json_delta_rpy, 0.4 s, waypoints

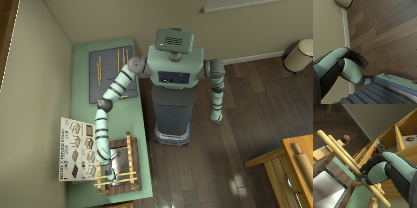R 667 -302 1067, 1 -3 -100, 96 28 0, 7, tips 12 28 105, 18 47 105, 3 47 106. L 40 354 555, 5 -40 -91, 79 -55 28, 30, tips 13 -18 104, 17 -61 105, 3 -60 105. Base. Camera 723 40 2300, -40 -11 -91, -12 99 -6

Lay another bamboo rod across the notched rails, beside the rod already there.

{"right": {"position": {"x": -0.5, "y": -1.2, "z": -3.7}, "rotation": {"roll": -0.3, "pitch": -0.2, "yaw": -0.3}, "grip": 0.00, "thumb": {"thumb_x": 1.1, "thumb_y": 14.9, "thumb_z": -5.0}, "index": {"index_x": -0.7, "index_y": -7.7, "index_z": -2.9}, "middle": {"middle_x": 0.4, "middle_y": -5.1, "middle_z": -2.2}}, "left": {"position": {"x": -0.1, "y": -0.2, "z": 0.2}, "thumb": {"thumb_x": 0.2, "thumb_y": -0.4, "thumb_z": 0.0}}}
